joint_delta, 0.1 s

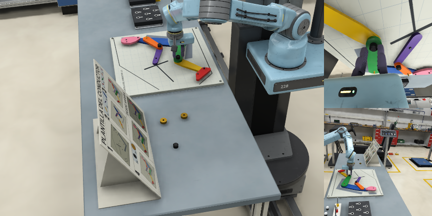R joints 63 64 -69 116 53 72 -10, -84 -433 53, 0 0 -100, -1 -100 0, 24. Torso joints 513. Base. Camera 1469 -710 1061, -76 10 -64, 17 98 -5

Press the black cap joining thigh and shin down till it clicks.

R496489493504487502502476 B500500500
